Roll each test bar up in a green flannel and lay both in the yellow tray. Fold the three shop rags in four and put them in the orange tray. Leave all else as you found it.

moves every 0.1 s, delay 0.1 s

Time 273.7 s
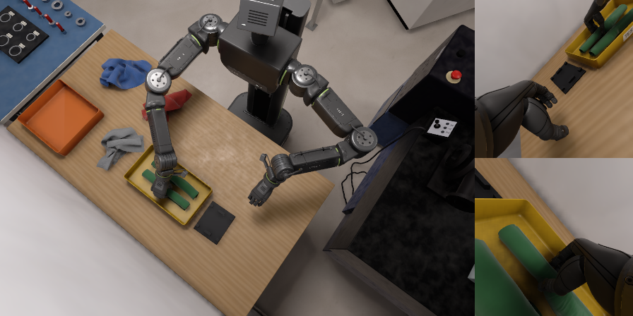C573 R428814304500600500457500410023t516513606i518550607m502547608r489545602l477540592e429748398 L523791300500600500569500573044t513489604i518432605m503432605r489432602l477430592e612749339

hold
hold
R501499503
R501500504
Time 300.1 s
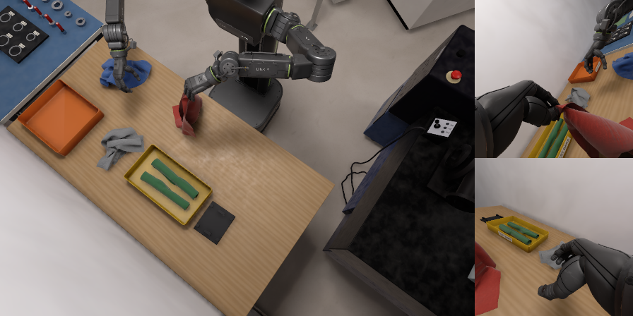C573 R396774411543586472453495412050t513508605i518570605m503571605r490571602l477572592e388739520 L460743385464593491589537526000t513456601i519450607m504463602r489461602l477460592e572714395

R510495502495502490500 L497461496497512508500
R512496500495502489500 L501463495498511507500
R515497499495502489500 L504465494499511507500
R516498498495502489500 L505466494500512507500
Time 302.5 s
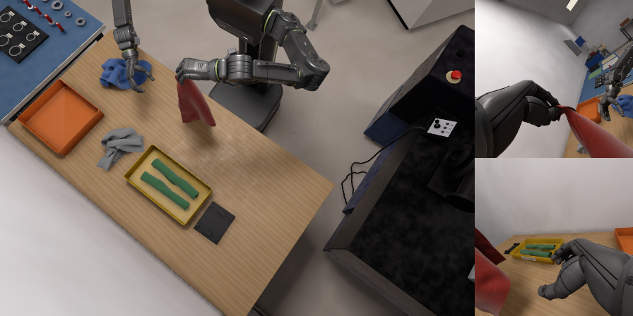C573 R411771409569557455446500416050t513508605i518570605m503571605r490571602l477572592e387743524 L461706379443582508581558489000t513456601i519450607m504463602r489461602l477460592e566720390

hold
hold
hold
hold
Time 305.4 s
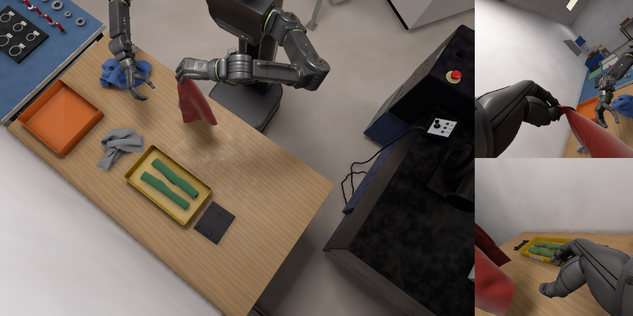C573 R414771398576556467460501408041t513512605i518565605m503566605r490566602l477568592e387746512 L461706379443582508581558489000t513456601i519450607m504463601r489461602l477460592e566720390

R517499453498480497500t500502500i500499500m500499500
R524501460498482497500t500509499i500494500m500496500
R531503468499485497500t499493501i500503501m500500501
R535505473499487498500e523516456
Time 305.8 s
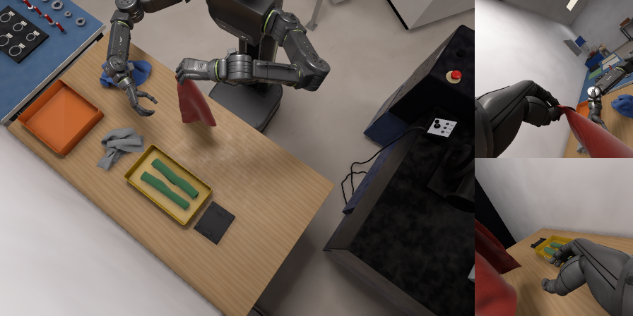C573 R422772382584552487485500401029t513521604i518561605m503564605r490565602l477567592e394754486 L461706379443582508581558489000t513456601i519450607m504463601r489461602l477460592e566720390

R537505474499488498500i500504500e527521456
R537505474499488499500e534528454
R535505476499489498500e540533453
R524505484500493499500e532525467
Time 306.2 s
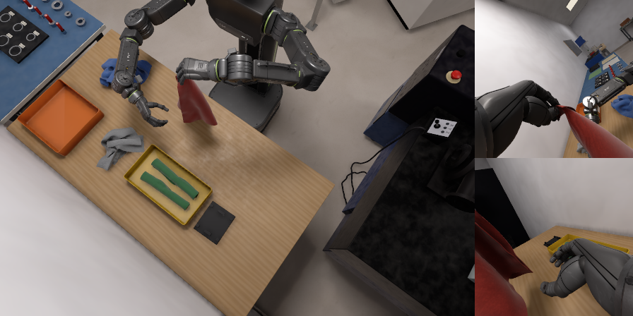C573 R433773374586551499499500400038t512514604i518564605m503565605r490565602l477567592e401760474 L461706379443582508581558489000t513456601i519450607m504463601r489461602l477460592e566720390

R513503493e519515482
Re507505493
hold
hold
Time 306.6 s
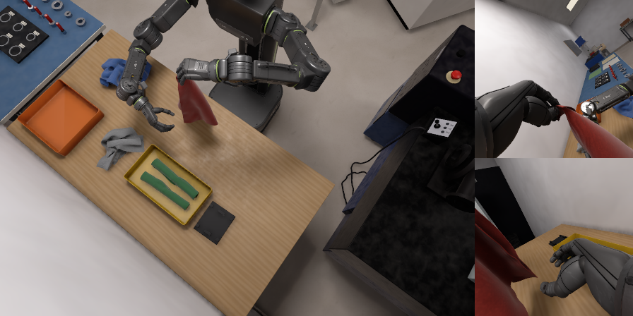C573 R438774371586550503503500400038t512514604i518565605m503565605r490565602l477567592e409766466 L461706379443582508581558489000t513456601i519450607m504463601r489461602l477460592e566720390

hold
hold
hold
R500499502
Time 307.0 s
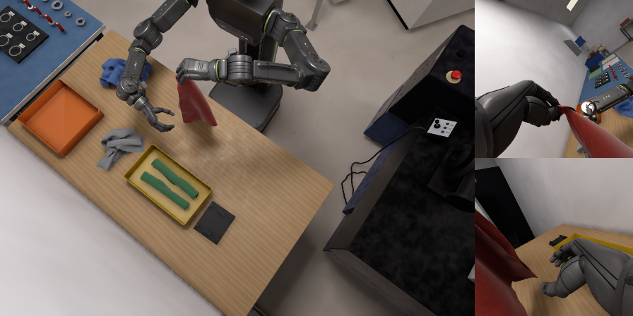C573 R438774371586550503503500400038t512514604i518565605m503565605r490565602l477567592e409766466 L461706379443582508581558489000t513456601i519450607m504463601r489461602l477460592e566720390

hold
R499500502
R500500502
hold
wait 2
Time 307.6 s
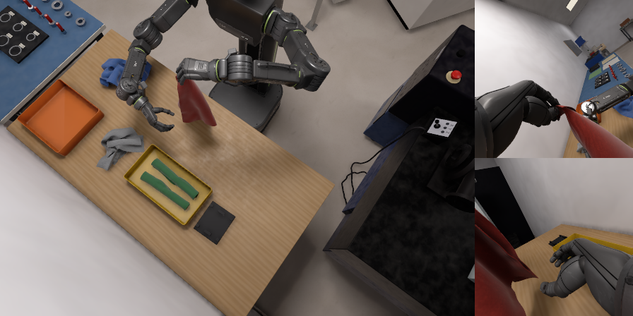C573 R438774371586550502503500400038t512514604i518565605m503565605r490565602l477567592e409766467 L461706379443582508581558489000t513456601i519450607m504463601r489461602l477460592e566720390

hold
hold
hold
hold
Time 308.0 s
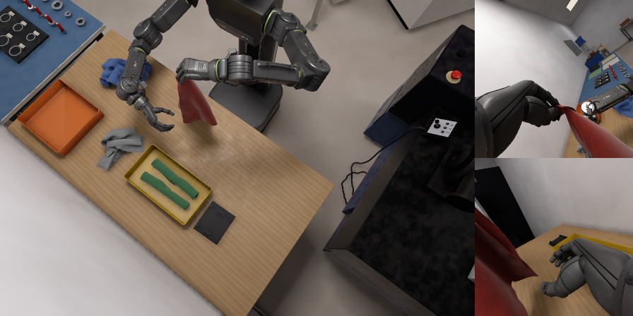C573 R438774371586550502503500400038t512514604i518565605m503565605r490565602l477567592e409766467 L461706379443582508581558489000t514456601i519450607m504463601r489461602l477460592e566720390

hold
R510500502
R519501502
R526502502
R528502502
R528502502
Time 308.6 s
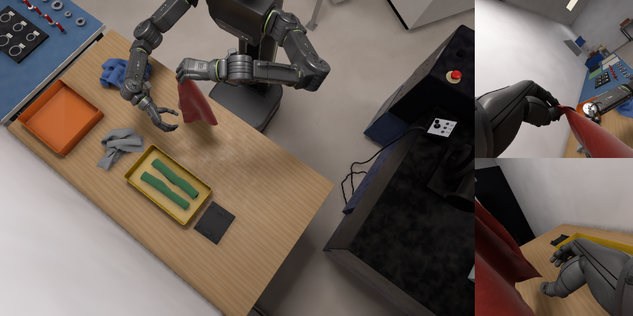C573 R444775371586550502503500400038t512514604i518565605m503565605r490565602l477567592e409768467 L461706379443582508581558489000t514456601i519450607m504463601r489461602l477460592e566720390

R527501502
R519501502
hold
hold
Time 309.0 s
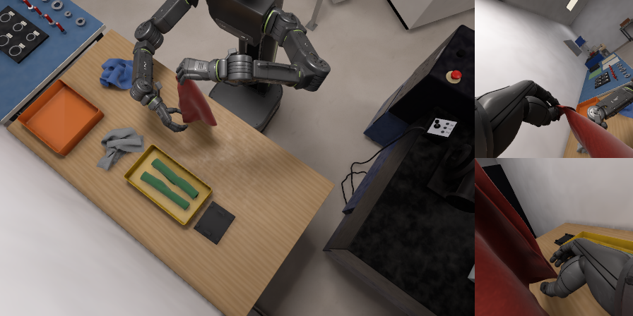C573 R452776371586550502503500400038t512514604i518565605m503565605r490565602l477567592e409769467 L461706379443582508581558489000t514456601i520450607m504463601r489461602l477460592e566720390

hold
hold
Rt500505500i500495500m500495500r500495500l499497500
hold
Rt500505500i500495500m500495500r500495500l500496500
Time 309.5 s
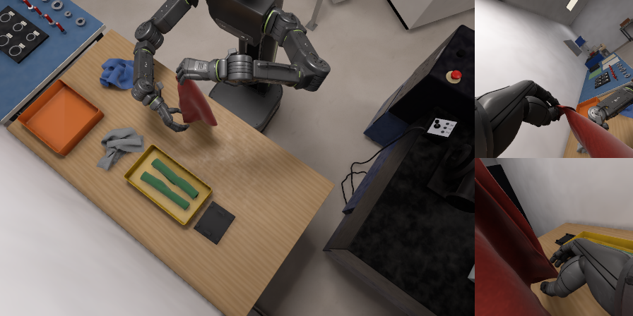C573 R453776371586550502503500400034t512516604i518562605m503562605r490563602l477565592e409770467 L461706379443582508581558489000t514456601i520450607m504463601r489461602l477460592e566720390

Rt500504500i500495500m500495500r500496500l500496500
Rt500504500i500495500m500495500r500496500l500496500
Ri500495500m500495500r500496500l500496500
Rt500504500i500495500m500495500r500496500l500495500
